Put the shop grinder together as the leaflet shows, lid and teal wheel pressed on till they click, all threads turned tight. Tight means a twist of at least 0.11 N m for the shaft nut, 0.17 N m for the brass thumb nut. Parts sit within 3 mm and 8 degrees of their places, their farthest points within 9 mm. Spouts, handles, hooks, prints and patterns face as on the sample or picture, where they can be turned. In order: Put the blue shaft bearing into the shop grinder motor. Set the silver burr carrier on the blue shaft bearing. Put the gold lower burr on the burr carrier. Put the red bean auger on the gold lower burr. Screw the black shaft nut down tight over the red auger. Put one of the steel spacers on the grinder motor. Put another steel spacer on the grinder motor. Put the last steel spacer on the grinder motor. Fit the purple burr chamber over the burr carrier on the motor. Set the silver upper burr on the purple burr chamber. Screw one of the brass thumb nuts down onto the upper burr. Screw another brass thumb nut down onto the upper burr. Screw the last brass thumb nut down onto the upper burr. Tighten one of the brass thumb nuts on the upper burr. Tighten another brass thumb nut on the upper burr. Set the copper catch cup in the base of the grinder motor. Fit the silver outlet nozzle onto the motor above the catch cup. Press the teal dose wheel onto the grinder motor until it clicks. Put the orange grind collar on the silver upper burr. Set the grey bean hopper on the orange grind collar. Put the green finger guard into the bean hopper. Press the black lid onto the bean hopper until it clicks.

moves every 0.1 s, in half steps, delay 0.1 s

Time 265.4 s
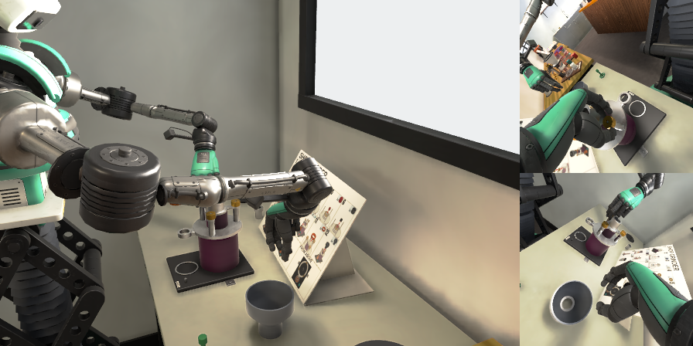C520 R508615439499600499463501593030t514524624i524569625m506569626r490540566l478539559e454549373 L457614510501600500495500600025t515474624i524433625m506433625r490460566l479461559e386558573

L500502500500504500500t500500499i500505500m500505500
Li500505500m500505500
L500502500500506500500i500505500m499500500
L499502502502518501500t500488498i499503499m500503499
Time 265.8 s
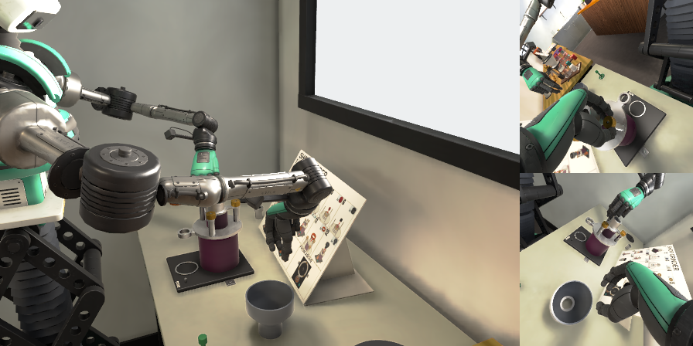C520 R508615439499600499463501593030t514524624i524569625m506569626r490540566l478539559e454549373 L457614510501600500497500600020t515473624i524439626m507438626r490460566l479461559e386558573

L500502503502532501500t502477494i498507497m500507497r500500497l501499498
L500500503500540500500t503470490i497511495m500511495
L500500500500542500500t501473490i498512495l501500497
L498500499500542500500t500474490i498514495m499513494r500500497l500500498
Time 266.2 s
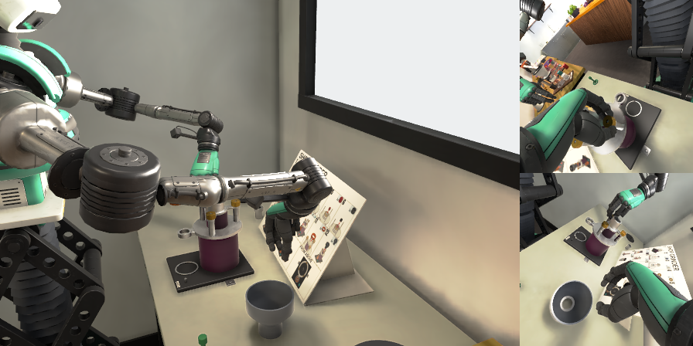C520 R508615439499600499463501593030t514524624i524569625m506569626r490540566l478539559e454549373 L457614510501600500516500599016t517470624i524439625m506438625r490460563l479460558e390558570

L498498499500542500500t498477491i498513495m499511495l500500498e534490479
L498498499500542500500t496475490i497513495m500512495r500500497l500500498
L498498499500542500500r500500497l500499498
L498498499500540500500t495475490l500499498
